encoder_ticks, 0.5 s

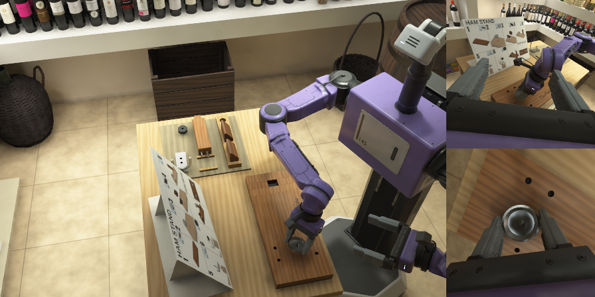R joints 87 10 93 88 -76 -102 -84, 516 68 75, 28 7 -96, 26 -97 1, 55. L joints 150 90 47 112 -6 -59 137, 488 250 342, 39 -90 -19, -92 -40 2, 94. Torso joints 723. Camera 1109 550 1311, -38 -56 -73, -82 57 -1
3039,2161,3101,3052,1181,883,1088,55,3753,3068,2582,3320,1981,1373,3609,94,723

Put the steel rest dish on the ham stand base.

3028,2173,3095,3069,1154,906,1087,45,3753,3068,2582,3320,1980,1374,3609,94,723
